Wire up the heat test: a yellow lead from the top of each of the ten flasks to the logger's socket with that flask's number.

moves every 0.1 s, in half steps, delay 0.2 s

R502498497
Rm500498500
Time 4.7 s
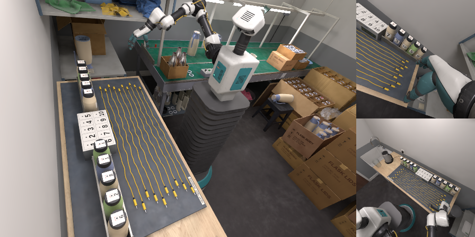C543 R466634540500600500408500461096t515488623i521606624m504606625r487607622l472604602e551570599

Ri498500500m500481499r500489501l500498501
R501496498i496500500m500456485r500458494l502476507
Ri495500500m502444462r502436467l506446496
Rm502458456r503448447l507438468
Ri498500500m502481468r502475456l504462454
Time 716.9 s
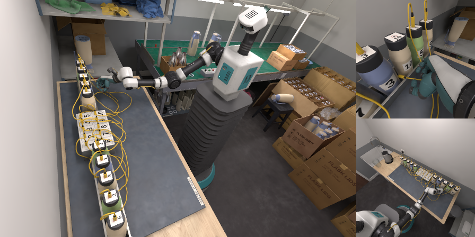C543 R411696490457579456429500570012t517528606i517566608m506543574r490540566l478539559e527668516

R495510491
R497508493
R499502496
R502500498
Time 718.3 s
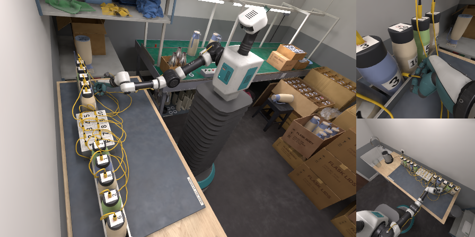C543 R408701487457579456429500570004t517533606i518561608m506543574r490540566l478539559e525663513

Ri500495500
Ri501495500
Ri501495499
Ri501495499
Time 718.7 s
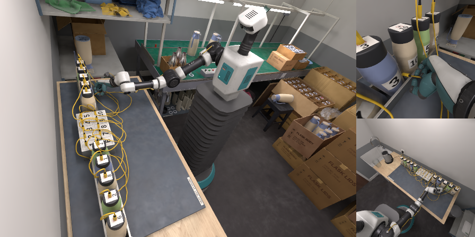C543 R408701487457579456429500570004t517530606i519555608m506543574r490540566l478539559e525663513

Rt500501500i500499499
Rt500504499i500497498m500500499r500500499l501500499
Rt500504500i500498499m500500501r500501500l501500500
Rt500505500
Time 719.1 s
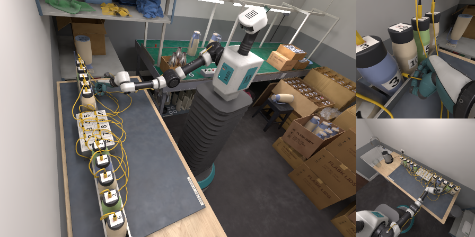C543 R408701487457579456429500570002t517529606i520549607m506543574r490540566l478539559e525663513

Rt500505501m500500501r500500501
Rt500505500
Rt500503500
Rt501505498i501495497m500500499r500500499l500500499
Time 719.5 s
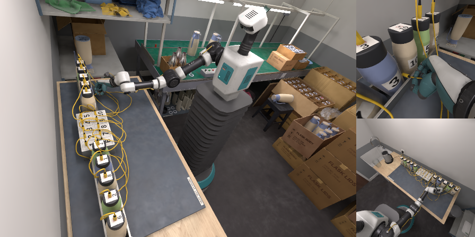C543 R408701487457579456429500570000t517534606i519549607m506543574r490541566l479539559e525663513

Rt501509495i502491494m500500497r500500497l500500497
Rt502513493i503488492
Ri503488492m500500497r500500497
Rm500500497r500500497l501501498
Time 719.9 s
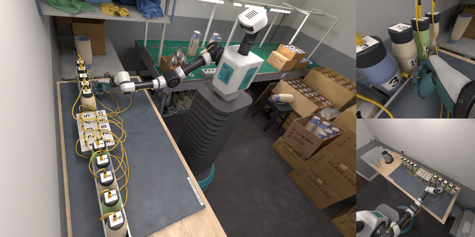C543 R408701487457579456429500570000t517535607i519550608m507543573r490540564l479539558e525663513

Rm500500497r500500497l501501498
Rm500500497r500500497l501501498
Rm500500497r500500497l500500498
Rm500500497l500500498
Rm500500497r500501497l500500498
Rm500500497l500501498
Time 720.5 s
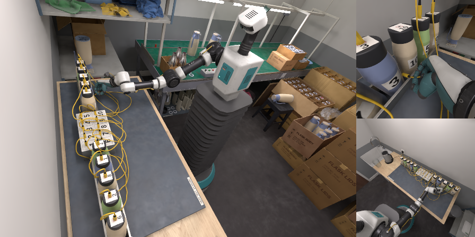C543 R408701487457579456429500570000t517535607i520549607m507544567r490540559l479540553e525663513

hold
R506494501m500501498r499501499
R511490506l500501499
R516490511m500501499r499501499
R518488511r500502499
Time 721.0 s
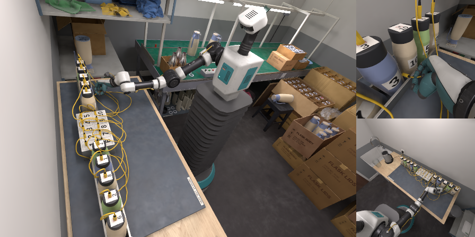C543 R409701487457579456429500570000t517535607i520549607m507544563r490541557l479541552e525663513

R518488511
R520488512
R527486517
R538478525
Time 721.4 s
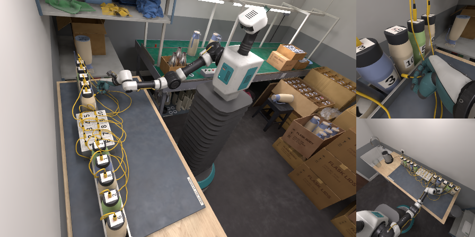C543 R411699489457579456429500570000t517535607i520549607m507545563r490543556l478542551e528668515

R542476528
R538478525
R527484517
hold
